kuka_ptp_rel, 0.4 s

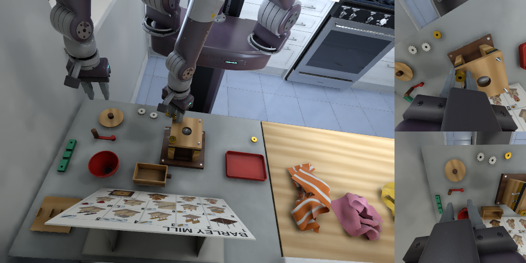R joints 31 10 34 113 -1 23 140, 319 -344 221, -1 0 -100, -17 98 0, 34. L joints -50 39 21 101 0 19 -166, 305 -100 143, 0 0 -100, 58 81 0, 24. Torso joints 773. Base. Camera 747 -86 716, -56 10 -83, -5 99 15

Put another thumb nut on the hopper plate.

R: PTP_REL {A1 -0.03, A2 0.08, A3 -0.01, A4 -0.08, A5 -0.02, A6 0.04, A7 0.05}
L: PTP_REL {A1 0.04, A2 0.06, A3 -0.02, A4 -0.07, A5 0.03, A6 0.04, A7 -0.48}
L: GRIP(39.3)
